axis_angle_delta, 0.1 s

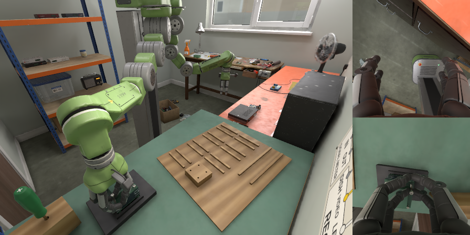R 128 -823 964, 0 0 -100, -38 -93 0, 0, tips 19 -6 146, 18 7 146, -18 8 146, -18 -8 146. L 449 251 846, 0 0 -100, 0 -100 0, 126, tips 18 74 147, 18 -74 147, -18 -74 147, -18 74 147. Base. Camera 349 -1036 1378, -19 82 -54, 98 21 -3

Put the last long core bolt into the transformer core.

right position: 0.0 0.0 0.0; thumb: 0.0 -0.3 -0.1; index: 0.0 0.3 0.0; middle: 0.0 0.2 0.0; ring: 0.0 -0.1 -0.1
left position: 0.0 0.0 0.0
base: 0.0 0.0 0.0
